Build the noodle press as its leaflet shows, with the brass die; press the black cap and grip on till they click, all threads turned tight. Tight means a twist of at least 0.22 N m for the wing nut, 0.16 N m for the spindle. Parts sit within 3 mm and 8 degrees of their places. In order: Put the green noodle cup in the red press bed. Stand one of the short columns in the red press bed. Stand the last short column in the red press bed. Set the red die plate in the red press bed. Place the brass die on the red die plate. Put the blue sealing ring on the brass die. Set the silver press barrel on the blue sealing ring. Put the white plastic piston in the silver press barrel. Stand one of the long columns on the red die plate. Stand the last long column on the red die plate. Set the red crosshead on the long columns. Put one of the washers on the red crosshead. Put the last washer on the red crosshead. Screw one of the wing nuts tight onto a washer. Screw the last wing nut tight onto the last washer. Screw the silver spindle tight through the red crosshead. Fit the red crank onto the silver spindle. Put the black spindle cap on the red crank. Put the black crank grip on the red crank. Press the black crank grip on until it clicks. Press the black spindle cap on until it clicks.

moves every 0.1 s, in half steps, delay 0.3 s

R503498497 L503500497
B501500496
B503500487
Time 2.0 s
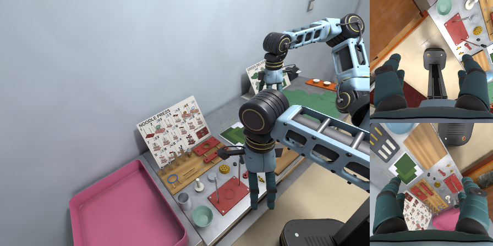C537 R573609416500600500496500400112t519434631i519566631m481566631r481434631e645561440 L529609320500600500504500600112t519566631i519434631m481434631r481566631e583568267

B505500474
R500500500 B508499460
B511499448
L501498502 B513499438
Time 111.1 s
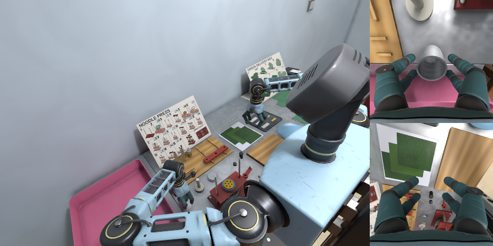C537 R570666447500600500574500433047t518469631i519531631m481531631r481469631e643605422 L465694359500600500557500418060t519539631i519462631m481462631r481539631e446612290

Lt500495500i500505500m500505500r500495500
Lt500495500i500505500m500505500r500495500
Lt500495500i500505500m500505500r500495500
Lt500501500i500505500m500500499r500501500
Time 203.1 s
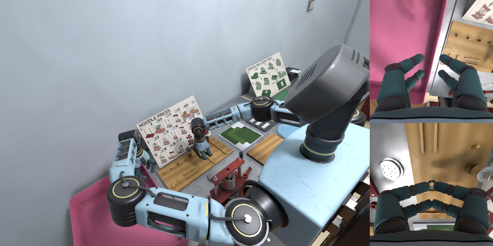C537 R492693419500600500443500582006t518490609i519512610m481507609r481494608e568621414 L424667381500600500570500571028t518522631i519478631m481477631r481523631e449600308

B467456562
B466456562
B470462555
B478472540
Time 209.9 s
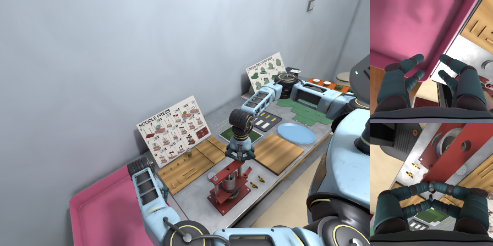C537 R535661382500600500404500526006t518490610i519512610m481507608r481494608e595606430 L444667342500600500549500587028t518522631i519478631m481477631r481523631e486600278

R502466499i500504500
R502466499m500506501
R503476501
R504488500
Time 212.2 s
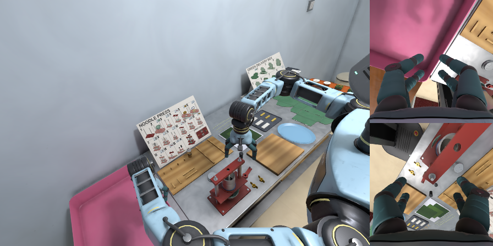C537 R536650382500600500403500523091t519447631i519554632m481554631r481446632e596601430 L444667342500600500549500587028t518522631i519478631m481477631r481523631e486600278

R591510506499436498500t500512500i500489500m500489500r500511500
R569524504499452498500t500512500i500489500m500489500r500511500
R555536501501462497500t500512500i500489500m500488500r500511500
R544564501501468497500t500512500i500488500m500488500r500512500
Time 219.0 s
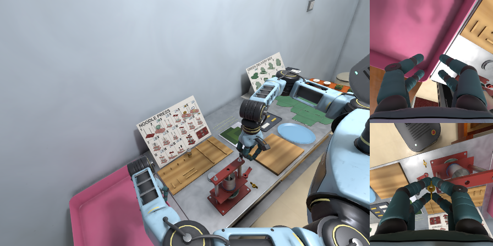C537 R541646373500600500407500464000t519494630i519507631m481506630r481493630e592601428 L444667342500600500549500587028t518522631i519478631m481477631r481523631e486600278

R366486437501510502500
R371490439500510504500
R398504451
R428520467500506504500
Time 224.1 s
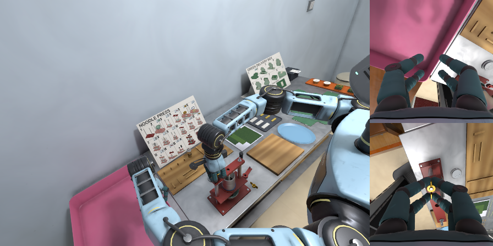C537 R505653357500600502483498598000t519493630i519506631m481506630r481493630e568601399 L445667342500600500549500587028t518522631i519478631m481477631r481523631e486600278

R500504500500640500500
R501504502502640499500
R501504502500640500500
R501504502500640500500
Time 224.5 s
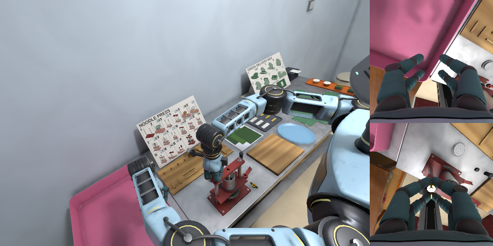C537 R505653357502600501559498581000t519493630i519506631m481507631r481494630e568600399 L445666342500600500549500587028t518522631i519478631m481477631r481523631e486600278

R501504502500640500500
R501504502500640500500
R501504502502640499500
R503504501500640500500
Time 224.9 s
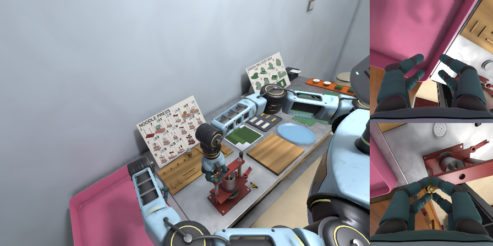C537 R505653357502600500599498515000t519493630i519506631m481507631r481494630e568599399 L445666342500600500549500587028t518522631i519478631m481477631r481523631e486600278

R503504501500640500500
R503504503500640500500
R503504501500640500500
R503504501500638500500
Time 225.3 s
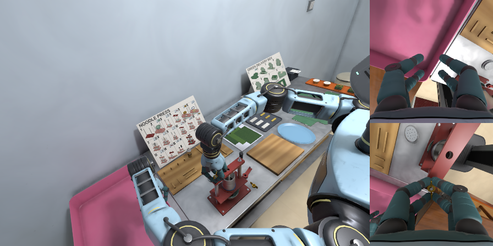C537 R505653357502600498579498439000t519493630i519506631m481507631r481494630e569598400 L445666342500600500549500587028t518522631i519478631m481477631r481523631e486600278

R503504501500638500500
R504504500500640500500
R504504500500636500500
R504504500500618500500
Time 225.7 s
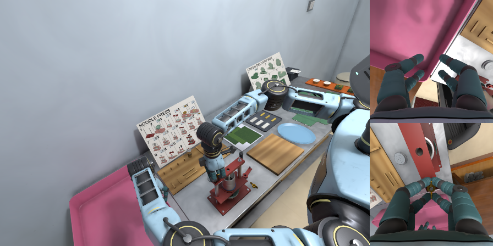C537 R505653357500600498512498401000t519493630i519506630m481507630r481494630e569596400 L445666342500600500549500587028t518522631i519478631m481477631r481523631e486600278

R506504498499594498500e506448478
R507506495499576498500e515390431
R506504498499568498500e521366394
R504502500501552502500e522398407
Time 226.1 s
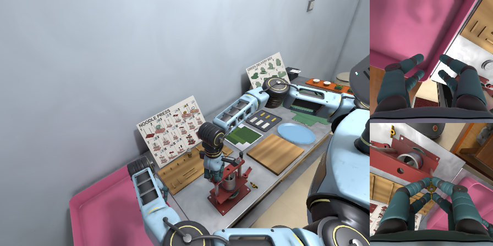C537 R505653357498600499443498418000t519493630i519506630m481507631r481494630e570592399 L444667342500600500549500587028t518522631i519478631m481477631r481523631e486600278

R503502501501532502500
hold
hold
hold
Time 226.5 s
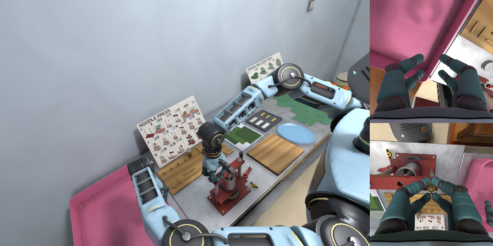C537 R505653357498600499418498443000t518493630i519506630m481506630r481494630e573574386 L444667342500600500549500587028t518522631i519478631m481477631r481523631e486600278

hold
Rt500515493i500475484m500475484r500524485
Rt500501499i500497499m500497499r500502499
Rt500498500i500502500m500502500r500498500
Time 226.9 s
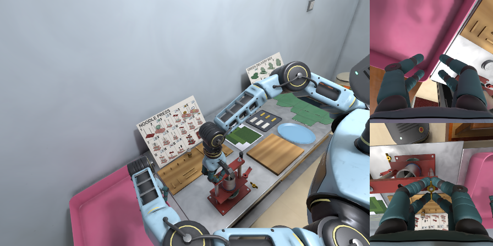C537 R505653357498600499416498446000t519493630i519506630m481507630r481493630e573574385 L445666342500600500549500587028t518522631i519478631m481477631r481523631e486600278

Rt500496500i500504500m500504500r500496500
R504504500t500491500i500510500m500510500r500491500
Rt500482500i500519500m500518500r500482500
Rt500486500i500515500m500514500r500486500
Rt500493500i500509500
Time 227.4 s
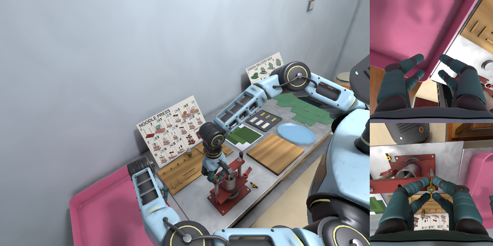C537 R505654357498600499416498446007t519488630i519511631m481511631r481489631e573574385 L444667342500600500549500587028t518522631i519478631m481477631r481523631e486600278

Rr500497500
Rm500501500
R503498501500480500500
R503496501500436500500
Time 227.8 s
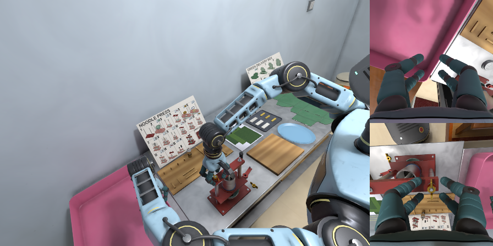C537 R505654357498600499416498446034t519475631i519525631m481525631r481475631e573574385 L444666342500600500549500587028t518522631i519478631m481477631r481523631e486600278

R503494501500394500500
R503494501502368499500
R503494501502360499500
R503494501502358499500
R503496501502358499500
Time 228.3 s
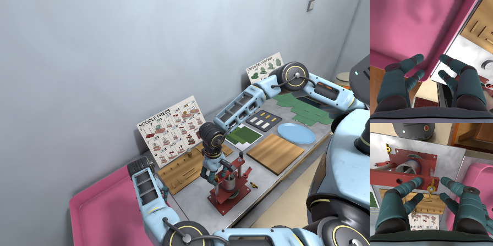C537 R505653357499600498442498419034t519475631i519525631m481525631r481475631e573576388 L444667342500600500549500587028t518522631i519478631m481477631r481523631e486600278

R503496501502358499500
R504498500500358500500e491522510
R504498498500358500500
R504500498500358500500
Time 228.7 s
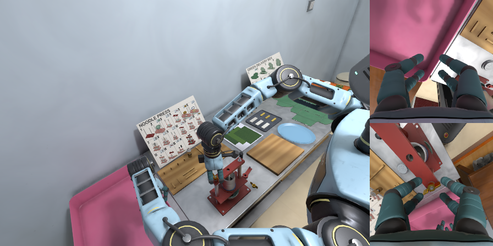C537 R505653357500600499520499402034t519475631i519525631m481525631r481475631e571581392 L444667342500600500549500587028t518522631i519478631m481477631r481523631e486600278

R504500498500358500500
R504500500500358500500
R503500501500358500500
R503498501500358500500
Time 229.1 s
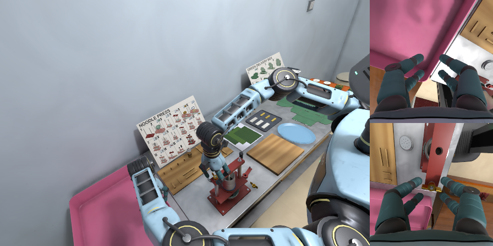C537 R505653357501600500585499448034t519475631i519525631m481525631r481475631e570584394 L444667342500600500549500587028t518522631i519478631m481477631r481523631e486600278

R503498501498358501500
R504498500498358501500
R504500500498358501500
R504500498501358502500
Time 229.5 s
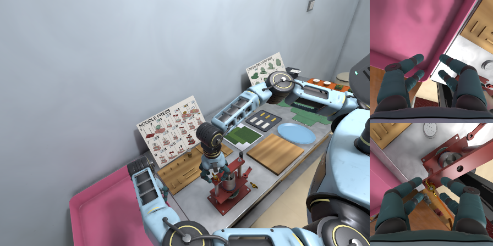C537 R505653357501600501596499527034t519475631i519525631m481525631r481475631e570588396 L444667342500600500549500587028t518522631i519478631m481477631r481523631e486600278

R504500500501358502500
R503498501500358500500e500512504
R503498501500358500500
R503498501500358500500
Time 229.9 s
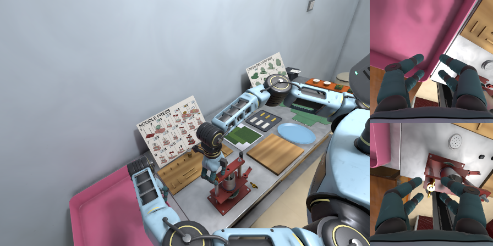C537 R505653357500600501546499589034t519475631i519525631m481525631r481475631e569591398 L444667342500600500549500587028t518522631i519478631m481477631r481523631e486600278

R504500500500358500500
R504500500500358500500
R504500498500358500500
R503500501500358500500
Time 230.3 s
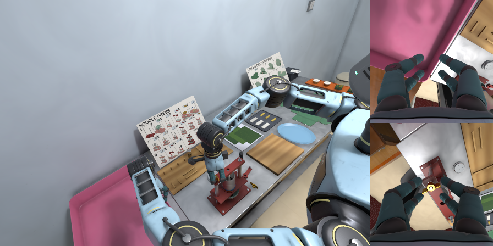C537 R505652357499600501466499594034t519475631i519525631m481525631r481475631e569593399 L444667342500600500549500587028t518522631i519478631m481477631r481523631e486600278

R503498501500358500500
R503498501500358500500
R504498500500358500500
R504500500500378500500t500504500i500495500m500495500r500505500
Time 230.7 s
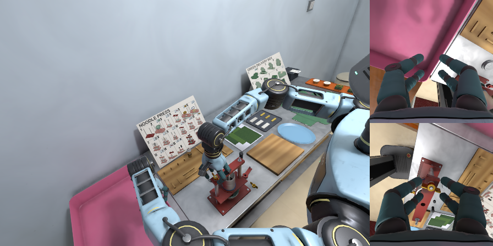C537 R505653357499600500408499539034t519475631i519525631m481525631r481475631e569596400 L444667342500600500549500587028t518522631i519478631m481477631r481523631e486600278

R504500500500418500500
R502500499i500495500
R502498499500486500500t500504500i500495500m500495500r500505500
Ri500495500m500495500r500504500
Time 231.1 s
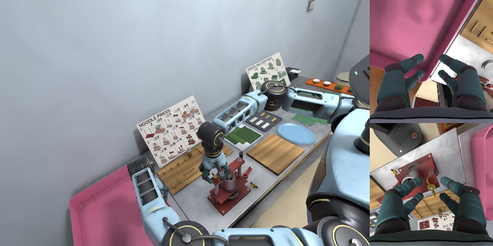C537 R505653357499600500407499464030t519477631i519523631m481523631r481477631e569598401 L444667342500600500549500587028t518522631i519478631m481477631r481523631e486600278

Rt500504500i500495500r500504500
Rt500504500i500495500m500495500r500504500
Ri500495500m500496500r500504500
Rt500504500i500495500m500495500r500504500
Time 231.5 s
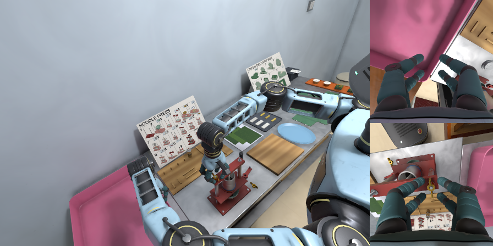C537 R505653357499600500411499454020t519482631i519517631m481518631r481482631e569598400 L444667342500600500549500587028t518522631i519478631m481477631r481523631e486600278

Rt500504500i500495500m500495500r500504500
Ri500495500m500495500r500504500
Rt500504500i500495500m500495500r500504500
Ri500495500m500501500r500504500
